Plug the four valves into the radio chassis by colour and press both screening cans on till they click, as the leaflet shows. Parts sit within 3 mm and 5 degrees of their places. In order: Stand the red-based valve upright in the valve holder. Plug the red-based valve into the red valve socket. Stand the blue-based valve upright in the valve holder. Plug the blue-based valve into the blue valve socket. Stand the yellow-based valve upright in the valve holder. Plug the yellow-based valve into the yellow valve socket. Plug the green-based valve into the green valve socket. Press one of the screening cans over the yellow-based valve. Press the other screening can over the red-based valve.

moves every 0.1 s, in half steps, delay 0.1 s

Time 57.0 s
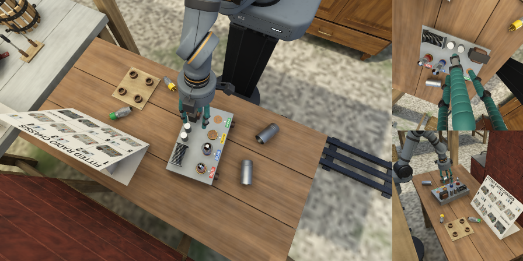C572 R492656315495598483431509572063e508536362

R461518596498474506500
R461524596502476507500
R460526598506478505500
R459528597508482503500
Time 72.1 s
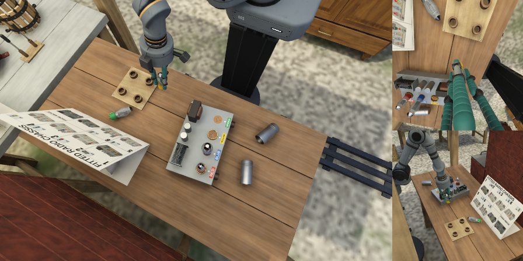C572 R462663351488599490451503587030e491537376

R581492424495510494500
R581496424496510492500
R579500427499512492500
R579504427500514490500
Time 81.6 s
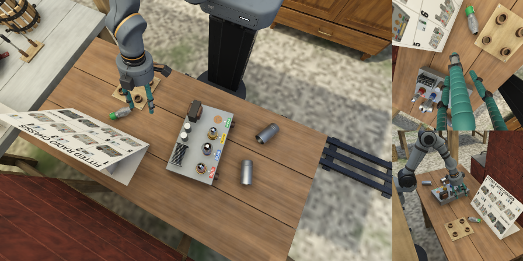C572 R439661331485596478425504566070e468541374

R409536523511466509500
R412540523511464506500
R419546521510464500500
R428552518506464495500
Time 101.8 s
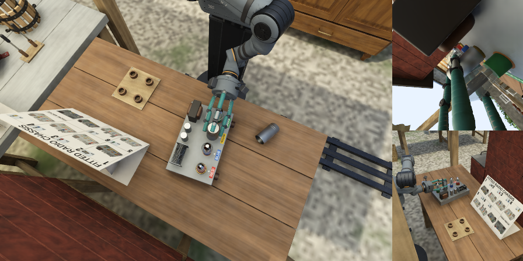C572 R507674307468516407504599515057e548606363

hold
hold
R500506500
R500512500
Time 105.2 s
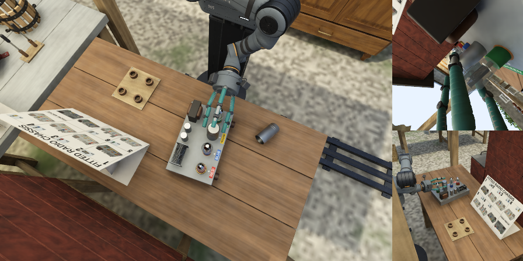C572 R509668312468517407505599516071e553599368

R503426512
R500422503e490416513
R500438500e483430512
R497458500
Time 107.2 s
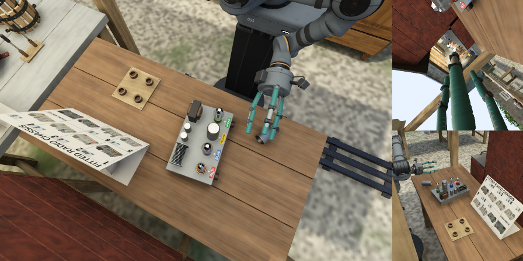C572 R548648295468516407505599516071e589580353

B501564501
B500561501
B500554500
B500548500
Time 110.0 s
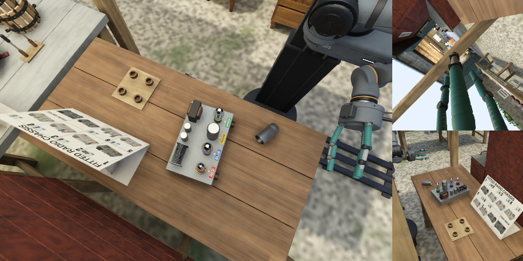C572 R603648266468516407505599516071e644580325

hold
hold
R496496505501506498500
R490490510504512498500
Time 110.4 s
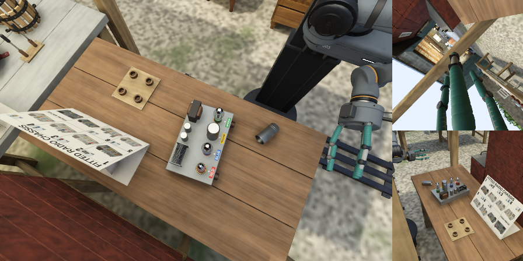C572 R603648266467517407506599516071e644579325

R481486521510520493500
R470488532519528489500e470420530
R460494545527532485500e445404536
R454502553533532480504e419400536
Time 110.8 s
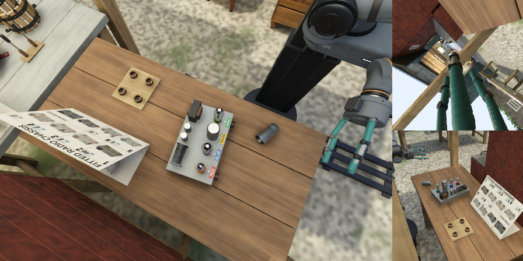C572 R599646272454528416515596524071e642569329

R452514559541526476500e393398541
R453522562548518471500e377408542
R455526562548504467500e364416549
R458530558547494465500e361434560
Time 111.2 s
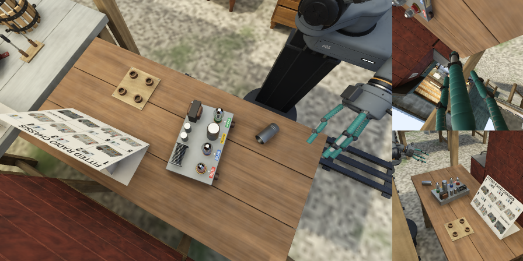C572 R589649284451560437537580547075e621549338

R459534560544482468500e369454569
R461534558542472469500e382470566
R462538559541464473500e399488549
R459546560541456479500e412498523
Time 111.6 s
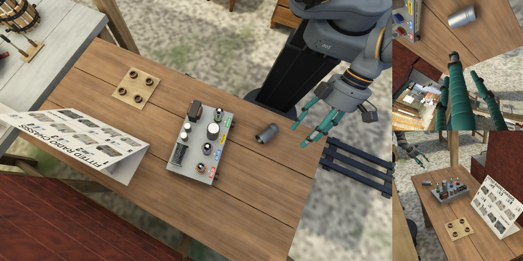C572 R579658298479588458540547578075e589538352

R457556560541448483500
R457566560540444488500
R464574553534446491500
R474576541529450495500
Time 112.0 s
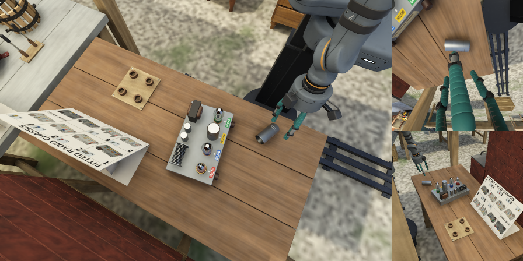C572 R571671310501598481507519598075e574543346

R483570525522460497500
R493558512514472498500
R498540506506486499500
R499520504
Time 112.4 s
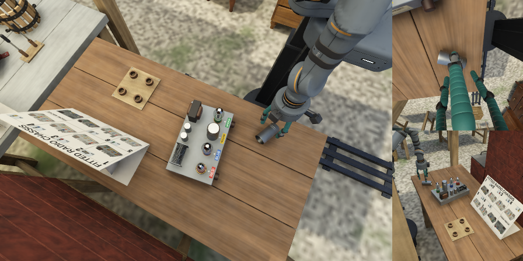C572 R569684314506600493485507599075e568552336

R500508500
R500502497
hold
hold
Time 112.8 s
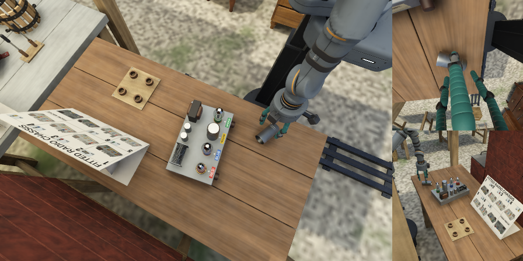C572 R568685314506600493485508599075e568555335

hold
R503508500
R504518498
R505528496498502499500
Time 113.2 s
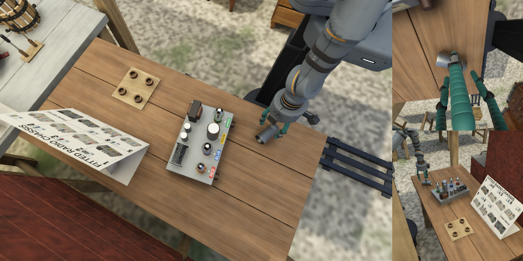C572 R569687314505600493485508599075e569557335

R505536494497502498500
R505542496
R504540495
R501530496
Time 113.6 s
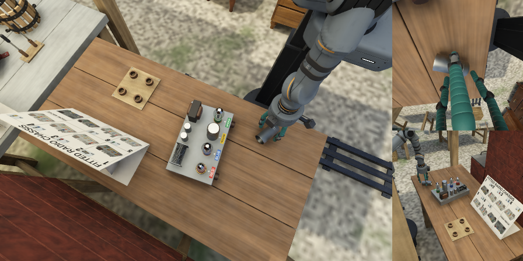C572 R570696313506599492486509599075e569565335

R500516497498500499470
R500508500
R500504500
hold
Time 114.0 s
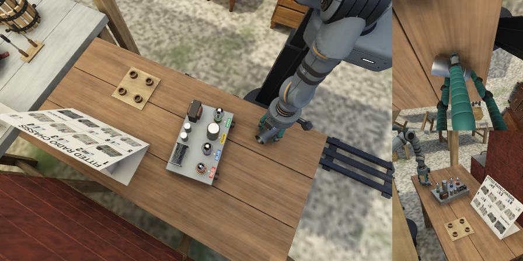C572 R570699313507599492486509599066e569568336

hold
hold
hold
hold
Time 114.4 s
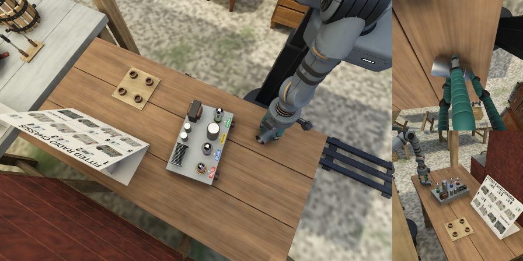C572 R570699313507599491486510599057e569568336

R500494500
R500486500
R500476500
R501468498
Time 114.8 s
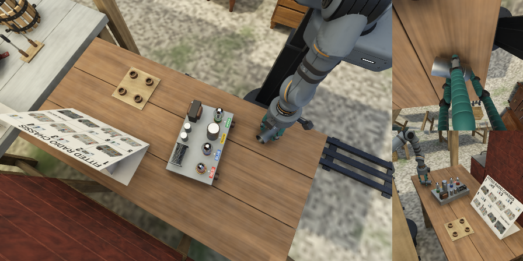C572 R570696312507599491486510598057e569565336

R500472500
R500482500
R500492500
hold
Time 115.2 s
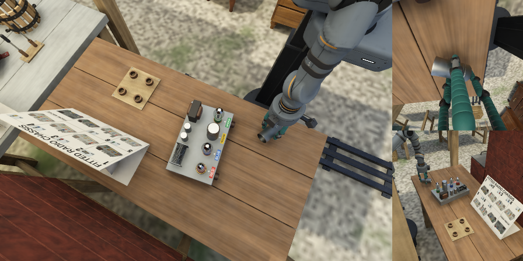C572 R570691312507599491486510599057e569561336

hold
B500501500
B500509500
B500523500
R504500498502500501500 B500535500
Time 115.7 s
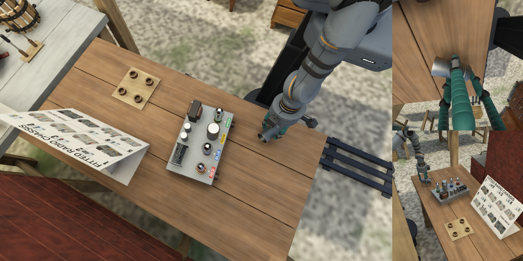C572 R571691312507599491486510599057e570561336

B500537501
B500527501
hold
hold
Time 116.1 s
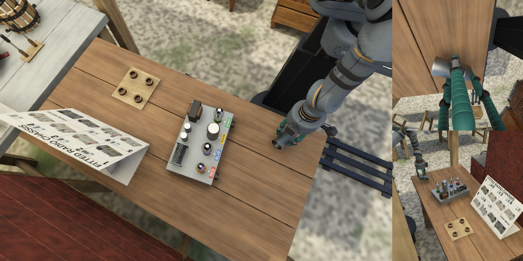C572 R586691305506600492485508599057e584561327

hold
hold
hold
hold
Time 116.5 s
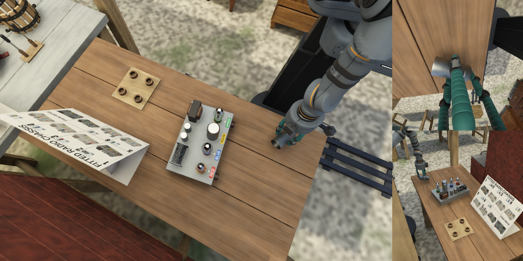C572 R583691306507599492486509599057e582561329

hold
hold
hold
R503498500e502500501
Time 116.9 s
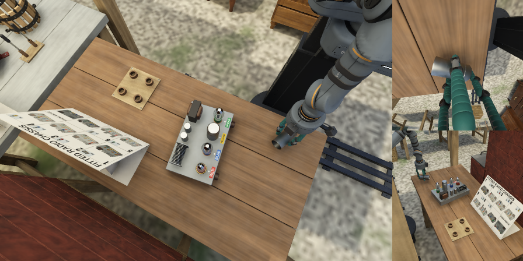C572 R584691306507599492486509599057e583561328

Re500498500
Re500498500
Re497500500
Re498500499
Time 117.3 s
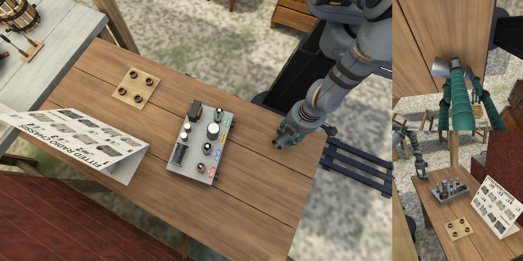C572 R584691305507599492486509599057e583561329

R500500500e500502500
Re498500499
Re500502500
hold
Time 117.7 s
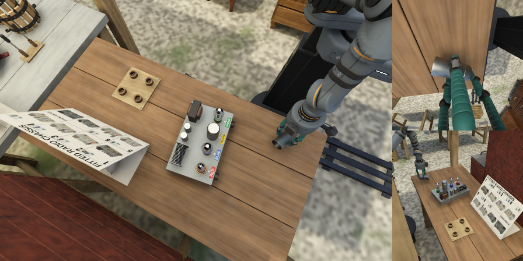C572 R584691305507599492486509599057e583561329

hold
hold
hold
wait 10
R498492499499508502500
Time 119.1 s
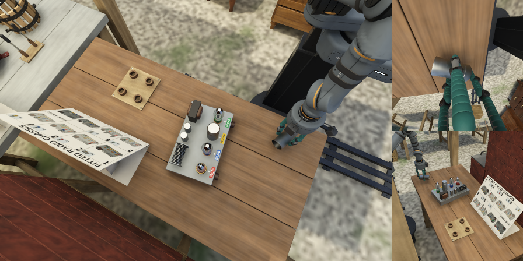C572 R584691305507599492486509599057e583561329

R494484498495516504500
R486470495488530509500
R480458490483544512500
R473450486479554514500
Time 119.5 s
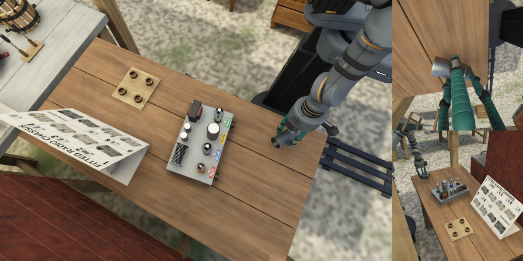C572 R581685304498599483507517598057e586556335

R462448484476562515500
R455448480475564516500
R449452478472564516500
R444456477470564520500
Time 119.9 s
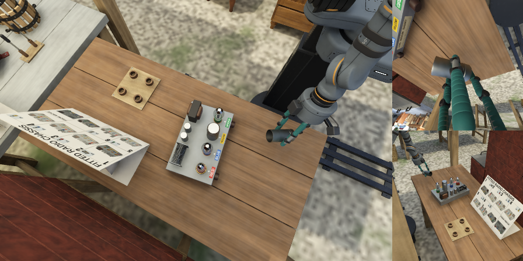C572 R572673300476593470547538580057e591549343

R443460476468562518500
R444462475467560517500
R443464476464560518500
R441466475463558519500
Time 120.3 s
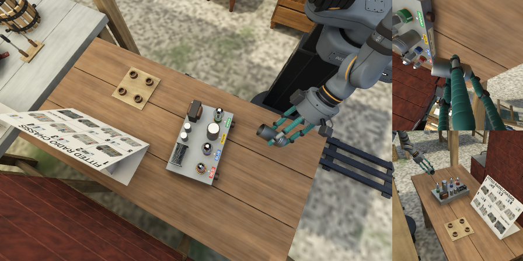C572 R559665295450580466570560539057e596551343

R441466475460556520500
R441468475457554520500
R441470475455554519500e513544467
R439470474450552519500
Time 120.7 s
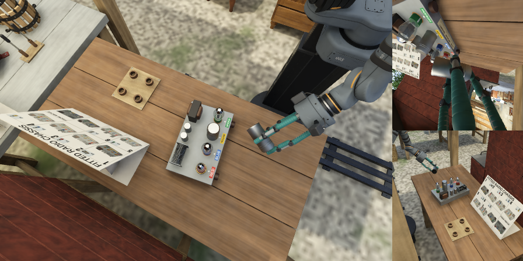C572 R548659291429563469568573494057e599556338

R438472475446550521500
R439474474446548521500
R438474473446546521500
R439476474445542523500
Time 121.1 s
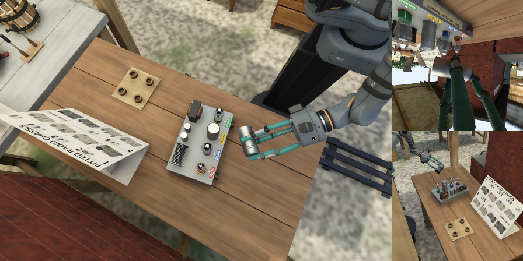C572 R533652286410539482541566438057e598570326

R438478475442540523500
R438480475441538525500
R438480475441536525500
R437482474439534524500e466578462
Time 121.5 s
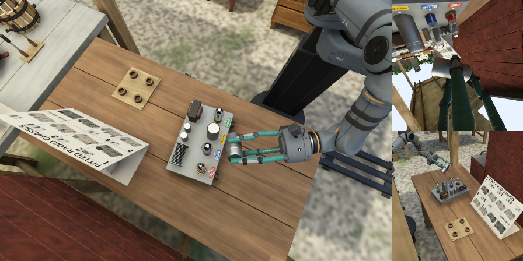C572 R521648282402520497511540409057e595581318

R437486474437532523500
R437490477435530526500
R437496474437528527500
R441508475439524527500
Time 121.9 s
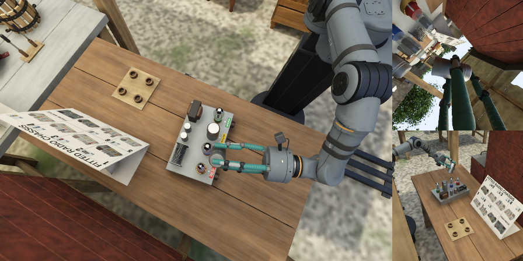C572 R508645277402505518482493402057e587598308

R449516478445520523500
R462522484457514517500
R474526488470508512500
R486522492484502508500e493544492
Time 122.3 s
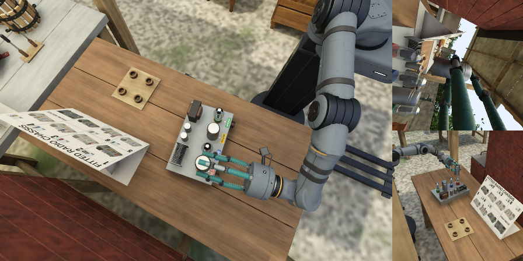C572 R498649273405500532471454416057e580614298

R494516495
hold
hold
hold
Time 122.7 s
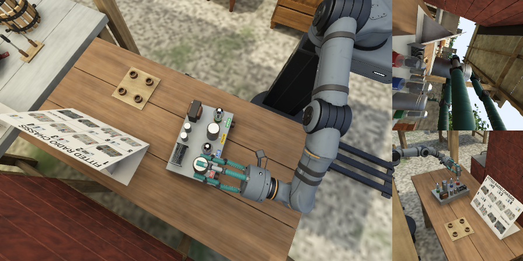C572 R497651273405499532472450418057e579620297

R501502498
hold
R500500500
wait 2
R499504504
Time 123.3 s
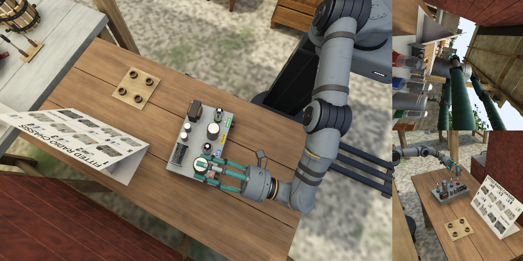C572 R497651273405499532472450418057e579620297

R498512509
R500526510501500498500
R501540508
R501552506501500498500
